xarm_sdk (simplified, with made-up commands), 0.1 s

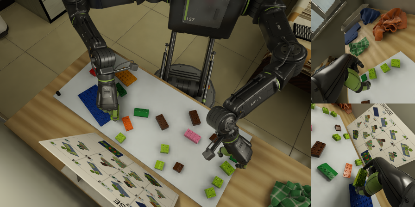R 520 -275 87, 1 0 -100, 96 26 1, 39, tips 15 11 124, 15 84 126, 6 45 62, -10 43 56, -22 42 50. L 634 178 118, -1 0 -100, -38 -93 0, 32, tips 15 -14 124, 15 -79 125, 6 -44 75, -10 -40 66, -22 -39 59. Base. Camera 863 -65 877, -46 -7 -89, -20 98 3
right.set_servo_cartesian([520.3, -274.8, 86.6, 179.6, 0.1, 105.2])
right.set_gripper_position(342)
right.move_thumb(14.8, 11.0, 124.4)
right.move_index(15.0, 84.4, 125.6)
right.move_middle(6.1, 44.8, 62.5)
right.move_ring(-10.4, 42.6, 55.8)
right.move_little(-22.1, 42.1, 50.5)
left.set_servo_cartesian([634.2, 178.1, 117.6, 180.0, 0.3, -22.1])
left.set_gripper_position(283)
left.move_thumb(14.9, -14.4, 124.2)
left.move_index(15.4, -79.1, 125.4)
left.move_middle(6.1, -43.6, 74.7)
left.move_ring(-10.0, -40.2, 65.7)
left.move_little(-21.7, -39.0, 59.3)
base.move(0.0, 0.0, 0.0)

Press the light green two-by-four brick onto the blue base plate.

right.set_servo_cartesian([494.7, -322.9, 86.4, 179.7, 0.3, 117.3])
right.set_gripper_position(207)
right.move_thumb(16.1, 26.0, 122.6)
right.move_index(16.0, 70.0, 124.7)
right.move_middle(6.1, 44.8, 62.4)
right.move_ring(-10.2, 42.5, 56.0)
right.move_little(-21.5, 41.6, 50.8)
left.set_servo_cartesian([634.2, 178.2, 117.4, 179.9, 0.3, -22.1])
left.set_gripper_position(280)
left.move_thumb(15.1, -14.6, 124.4)
left.move_index(15.4, -79.3, 125.4)
left.move_middle(6.1, -43.6, 74.8)
left.move_ring(-10.1, -40.3, 65.6)
left.move_little(-21.5, -39.0, 59.2)
